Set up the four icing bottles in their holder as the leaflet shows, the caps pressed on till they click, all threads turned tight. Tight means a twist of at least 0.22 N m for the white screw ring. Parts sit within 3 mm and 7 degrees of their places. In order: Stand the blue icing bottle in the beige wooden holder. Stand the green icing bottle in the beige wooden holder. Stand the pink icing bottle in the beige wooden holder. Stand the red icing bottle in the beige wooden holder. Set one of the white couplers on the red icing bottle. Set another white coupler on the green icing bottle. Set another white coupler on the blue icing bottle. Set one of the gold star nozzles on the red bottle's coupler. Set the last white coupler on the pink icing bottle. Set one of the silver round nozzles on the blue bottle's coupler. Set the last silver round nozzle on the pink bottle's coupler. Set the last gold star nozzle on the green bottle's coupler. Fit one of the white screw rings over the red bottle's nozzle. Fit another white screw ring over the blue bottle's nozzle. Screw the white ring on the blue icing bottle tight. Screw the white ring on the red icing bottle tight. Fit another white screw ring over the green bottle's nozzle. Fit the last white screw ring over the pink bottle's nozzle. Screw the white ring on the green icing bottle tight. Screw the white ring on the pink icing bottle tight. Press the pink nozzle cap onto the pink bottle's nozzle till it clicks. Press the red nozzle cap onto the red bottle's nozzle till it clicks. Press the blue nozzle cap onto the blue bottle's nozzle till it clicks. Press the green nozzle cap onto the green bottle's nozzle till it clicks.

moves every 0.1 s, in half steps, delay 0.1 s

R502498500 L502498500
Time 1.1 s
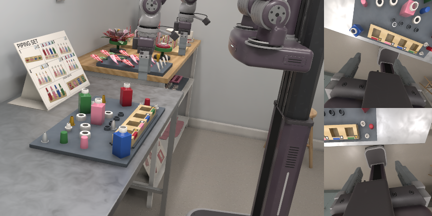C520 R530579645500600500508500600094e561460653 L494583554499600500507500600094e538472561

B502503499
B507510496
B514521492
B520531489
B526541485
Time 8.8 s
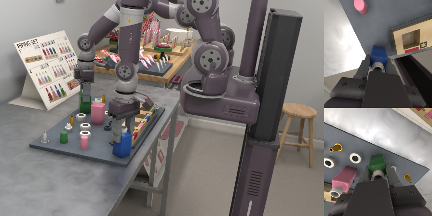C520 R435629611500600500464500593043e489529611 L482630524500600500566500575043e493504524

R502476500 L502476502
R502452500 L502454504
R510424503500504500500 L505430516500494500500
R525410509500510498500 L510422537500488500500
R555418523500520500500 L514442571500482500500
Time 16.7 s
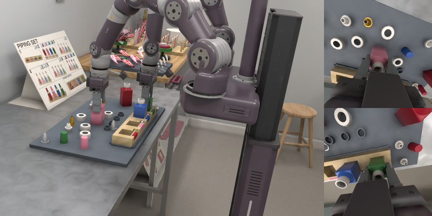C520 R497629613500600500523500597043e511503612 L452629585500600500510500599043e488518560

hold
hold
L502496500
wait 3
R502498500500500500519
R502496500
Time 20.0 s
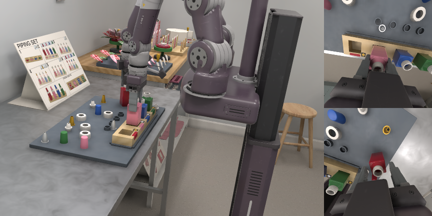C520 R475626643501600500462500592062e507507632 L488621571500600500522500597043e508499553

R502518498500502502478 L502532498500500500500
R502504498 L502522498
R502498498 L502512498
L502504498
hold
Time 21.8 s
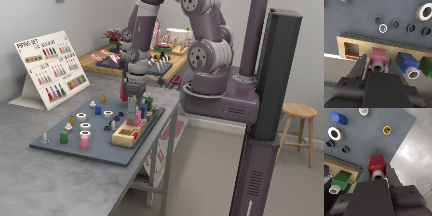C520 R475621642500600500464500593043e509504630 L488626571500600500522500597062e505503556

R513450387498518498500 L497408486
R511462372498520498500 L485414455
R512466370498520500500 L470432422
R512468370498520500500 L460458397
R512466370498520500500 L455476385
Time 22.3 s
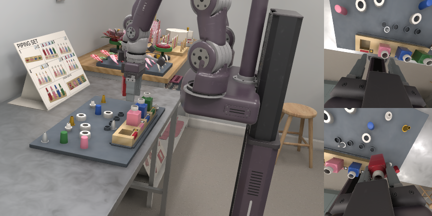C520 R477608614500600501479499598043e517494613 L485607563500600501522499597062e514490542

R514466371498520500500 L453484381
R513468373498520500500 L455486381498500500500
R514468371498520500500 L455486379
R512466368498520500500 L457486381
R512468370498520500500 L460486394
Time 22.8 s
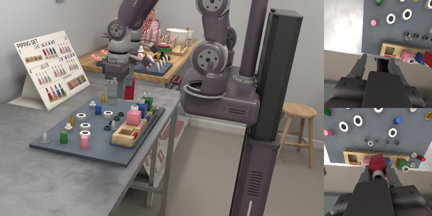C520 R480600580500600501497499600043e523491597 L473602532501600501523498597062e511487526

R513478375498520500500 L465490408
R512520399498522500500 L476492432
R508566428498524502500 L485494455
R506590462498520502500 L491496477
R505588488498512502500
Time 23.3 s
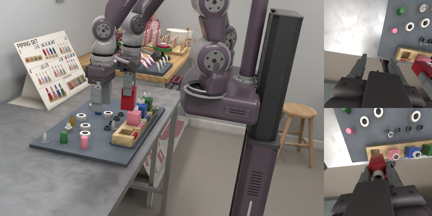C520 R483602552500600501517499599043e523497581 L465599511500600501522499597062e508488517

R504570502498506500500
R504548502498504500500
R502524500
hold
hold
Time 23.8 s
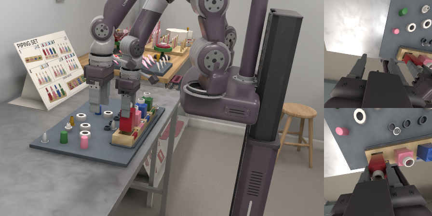C520 R483618550500600500523500597043e517506576 L464599510500600500522500597062e507488516

hold
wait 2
R502498504
hold
R504498504
L504498504
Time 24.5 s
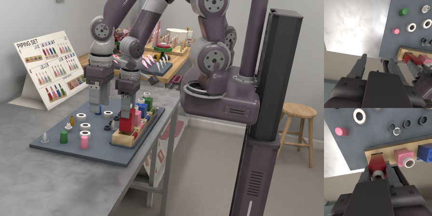C520 R483619550500600500523500597043e516506576 L464599510500600500522500597062e507488516

hold
R502496502 L502498502
R502500500
R500504500
R500514500
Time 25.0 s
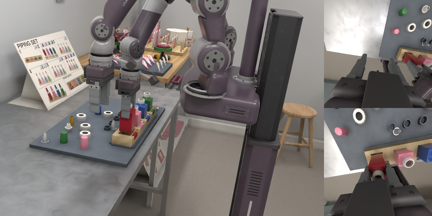C520 R483619550500600500523500597043e516506576 L464599510500600500522500597062e507488516

R502524500
R502530500
R502530502
R502524502
R502516502
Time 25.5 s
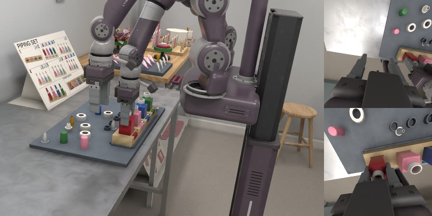C520 R483626550500600500523500597043e514511574 L464599510500600500522500597062e507488516

R502508500
hold
hold
hold
R502498502500500500519
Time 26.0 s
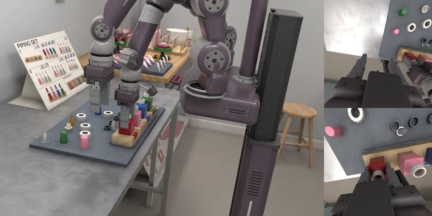C520 R482628550500600500523500597043e513513573 L464599510500600500522500597062e507488516

hold
R502496502
R504492502 L502498504502500500472
R504476502 L495502512
R502454502 L489510521
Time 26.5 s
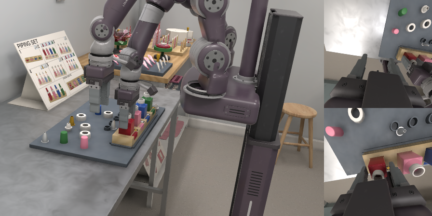C520 R483627550500600500523500597062e513513574 L464600510500600501522499597044e507488516

R502424506500502500500 L480520537
R503406516500504500472 L473528547
R507422556500508500500 L467534556
R512458599502514500500 L465536558
R517486625502516500500 L462536560
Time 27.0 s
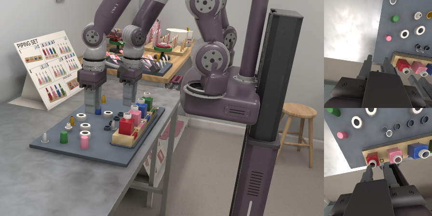C520 R483609558499600500527500596034e520500581 L457607521501600501522499597034e499493521

R518504631500516498500 L462536560500500502500
R518512635500516498500 L462538560
R518514635502516500500 L462538560
R518514637504514500500e492492568 L462536562
R520512635502514500500e490496572 L464536560
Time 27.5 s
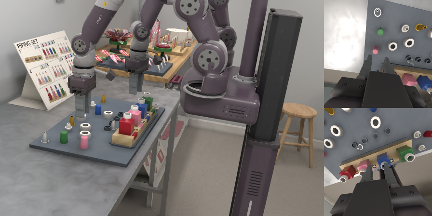C520 R487611592500600499541501591034e521494600 L446617536501600500522500597034e488503529

R518512635502514500500e492500576 L462538560
R518516633502516500500e492508576 L462538560
R519530627504516500500e483518577 L462536560
R517544615504516500500 L463536558
R512566577502514500500 L465534552
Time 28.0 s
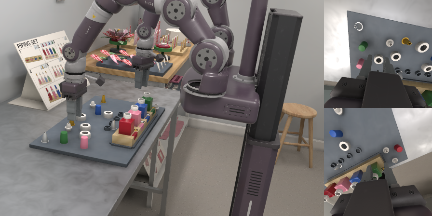C520 R491617627500600499553501585034e518494620 L436627552501600500522500597034e479516539

R506582536502512500500 L471528544
R503570510 L480520533
R504550502502504500500 L487512521
R504524500 L493504510
hold
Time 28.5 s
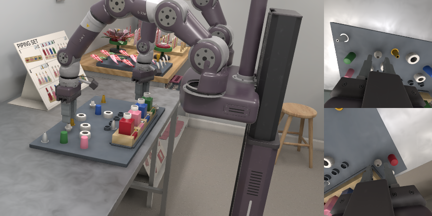C520 R492633634501600500559500581034e508508629 L430633561500600500522500597034e475526545

hold
L502498498
hold
hold
R502500498 L500498498
R502500496 L500498496
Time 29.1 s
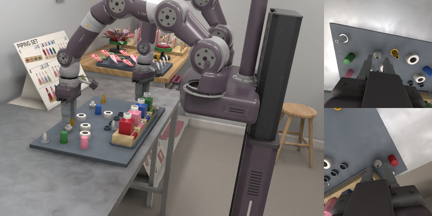C520 R492633634500600500559500580034e507508629 L430633561500600501522499597034e475526545

hold
R500498498
hold
hold
R502510498 L502510500
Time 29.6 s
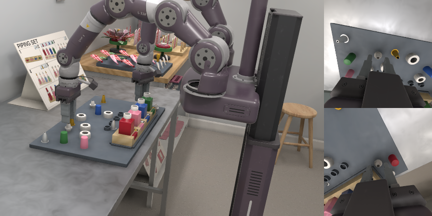C520 R492634634500600500559500581034e507509629 L430633561500600501522499597034e475526545

R504522498 L502522500
R502528498 L502528500498500500500
R502526500 L502524498
R502516500 L502516498
R502508500502500500478 L502508498500500500478
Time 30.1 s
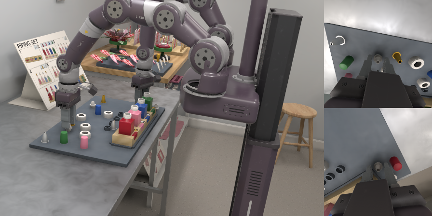C520 R492640634501600500559500581034e504513630 L429639561500600500522500597034e474530546

hold
R502496498 L502498500
hold
L502496500
hold
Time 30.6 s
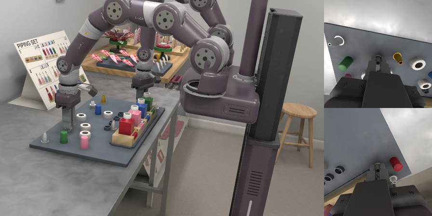C520 R492640634500600501559499581014e504514629 L429640561500600500522500597015e473531546

hold
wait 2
R502478500
R502450500498500502500
R502420498498498502500
R502400494500492500500
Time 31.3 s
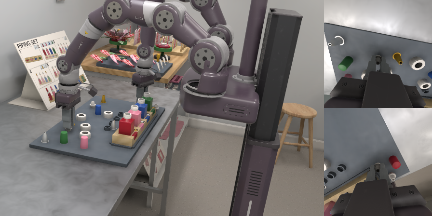C520 R492635634500600500559500580014e507510629 L429640561500600500522500597015e474531546

R508396470500478498500
R515406443500464498500
R523436423500458500500
R525466417500460500500
R520488433498468498500
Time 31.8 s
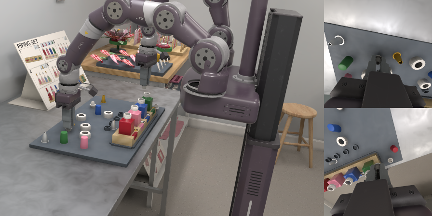C520 R495612624499600501540500592014e523491619 L430640561500600500522500597015e473531546

R513498453498476498500
R509502475
hold
R502498498
hold
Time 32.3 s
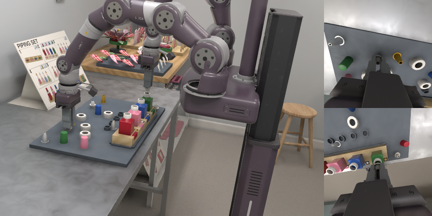C520 R498611613500600500524500597014e525490613 L429640561500600500522500597015e473531546

hold
R502504498
R500510498
R500516498
R502520500
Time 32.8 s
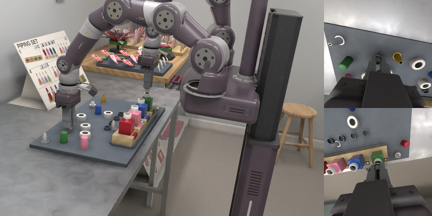C520 R497612613500600500524500597014e524490613 L430640561500600500522500597015e473531546

R504518500
R502512500
hold
R502500500
hold
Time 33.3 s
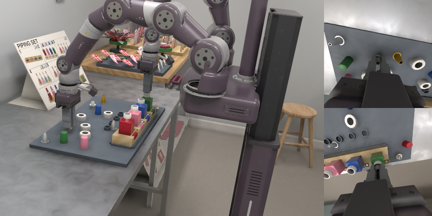C520 R497616613500600500524500597014e521493613 L430640561500600500522500597015e473531546

hold
R502498498500500500520
hold
R500496500
R500492500
R502480500
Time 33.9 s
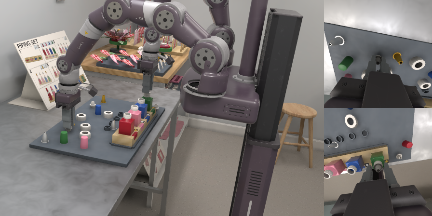C520 R497616613500600500524500597034e521493613 L429640561500600500522500597015e473531546

R504468504
R511460519
R522464535
R531500556
R538544568
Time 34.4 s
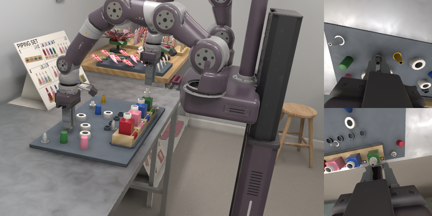C520 R500608618500600500524501597034e528488615 L430640561500600500522500597015e473531546

R538570570
R534576564
R525576546
R519574525e444564541
R510558509e452554527
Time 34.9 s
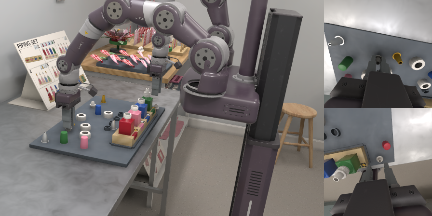C520 R507626633501600500524500597034e518499629 L429640561500600500522500597015e473531546

R504540502e469540516
R504520498e484522505
R504506498e494508500
Re498502500
hold
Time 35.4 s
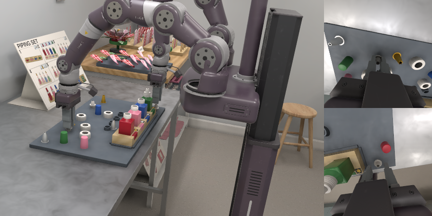C520 R508634634500600500524500597034e511507633 L430640561500600500522500597015e473531546

R500500500
R500510498
R502522498
R502526498
R502524500
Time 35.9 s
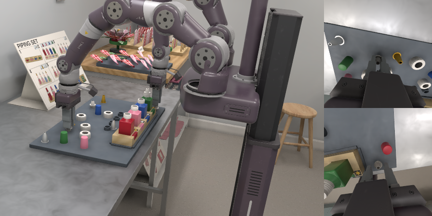C520 R508637634500600500524500597034e510510633 L430640561500600500522500597015e473531546

R502516500
R502508498500500502478
hold
R502498498
hold
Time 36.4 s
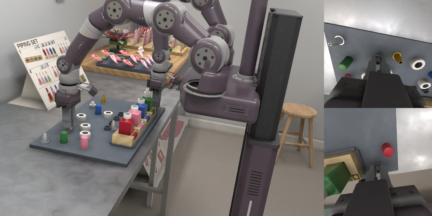C520 R508640634500600500524500597015e507514634 L430640561500600500522500597015e473531546

hold
R502498500500498500497
hold
R502498500500500500500
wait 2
R502478498 L504482498
R500454498 L508462498
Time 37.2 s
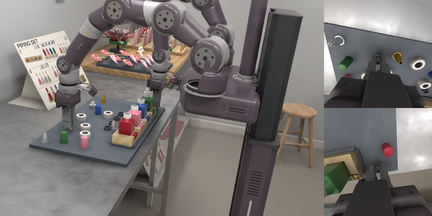C520 R508640634500600500523500597015e508514634 L430639561500600500522500597015e473531546

R500426498 L522444495
R502406498e553414477 L541436490e516468497
R502390498e576406468 L563440484
R498386492e595412459 L583448481
R488402465 L593456479
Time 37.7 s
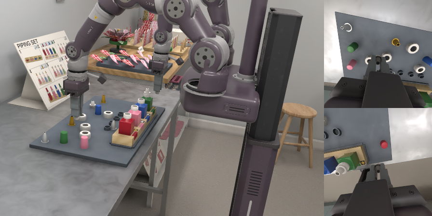C520 R508617634499600500523500597015e521495629 L439626559500600500523500597015e481518544

R478426435500500498500 L593458479
R465458408 L591460477500500498500
R458486393 L591460477
R456500387e488504467 L591460479e553440487
R460504388 L591462479
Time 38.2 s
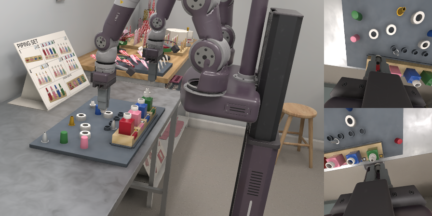C520 R500604613500600501523499597015e532485614 L463615554499600500522500597015e497501540

R466512398 L585468481
R473522416 L573480484
R481528445 L555494489
R490528471 L536506494
R497518488 L518506497
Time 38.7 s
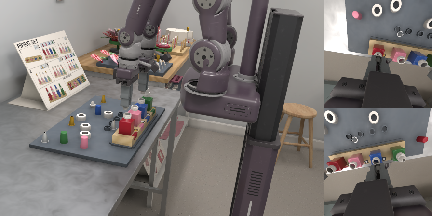C520 R493609593500600501523499597015e525490602 L481610550500600500523500597015e509491537

hold
L502498500
R502500500
hold
hold
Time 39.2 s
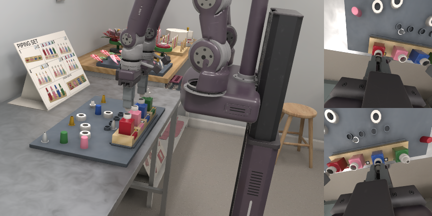C520 R493611592500600500523500597015e523492601 L483611550500600500522500597015e509491537

hold
L502500502
hold
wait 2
R502502500 L504502500
R502508500 L504508500
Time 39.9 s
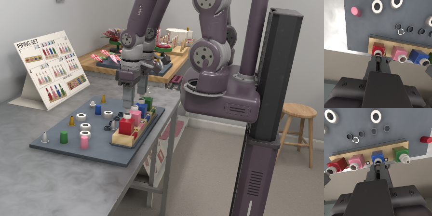C520 R492611592500600500523500597015e523492601 L483611550500600500522500597015e509491538

R502516500 L502516500
R502522500 L502522500
R502520500 L502520500
R502514500 L502514498
hold
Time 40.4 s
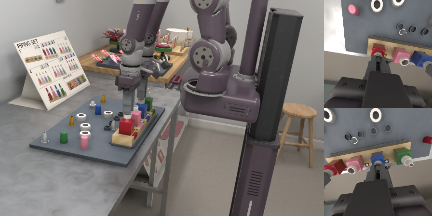C520 R492616592500600500523500597015e520495600 L483616550500600500522500597015e506494539

hold
hold
hold
R502498500500500500519 L502498500500500500519
R502496500 L502496500
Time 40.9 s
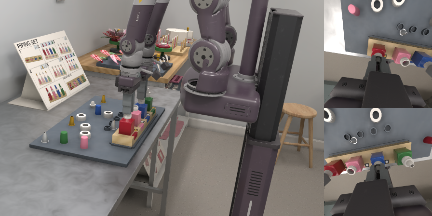C520 R492616592500600500523500597017e519495599 L483616550500600500522500597015e505494539

L502494500
R502492500 L502492500
R500476502 L500478502
R494460506 L492466506
R469466522 L465474518
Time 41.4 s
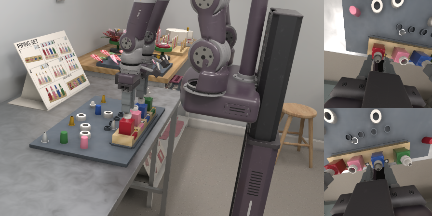C520 R492613592500600500523500597034e521494600 L482613550500600500522500597034e507493539

R439484543 L432494534
R414516559 L407520545
R400542566 L399540550
R398558568 L399550550
R398558568 L399552550
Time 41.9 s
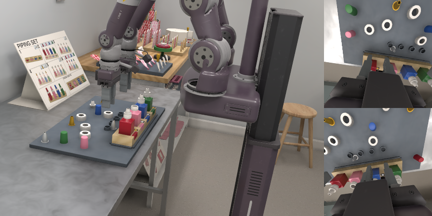C520 R473615605501600499523500597034e513498607 L462616560501600500522500597034e497499543

R400556566 L401550550
R402556566 L403550550
R410552561 L409546545
R425544552 L424538538
R446530537 L444526527
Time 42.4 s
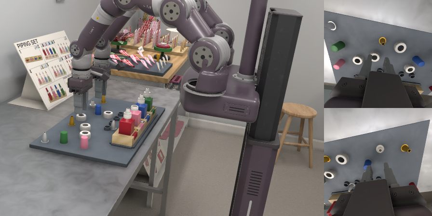C520 R447629622501600499523500597034e495519617 L436629572501600499522500597034e481520551

R465518524 L465516518
R483510511 L483508509
hold
hold
hold
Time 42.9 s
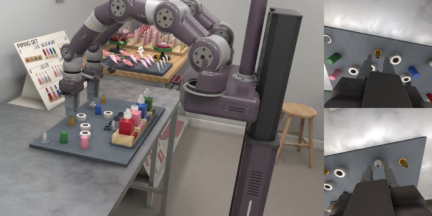C520 R441633626500600500523500597034e491528620 L430632576500600500522500597034e477529553

R502510500 L500514498
R502522500 L500528498
R502528498 L502534498
R500524498 L502528500
R502516498 L502518500
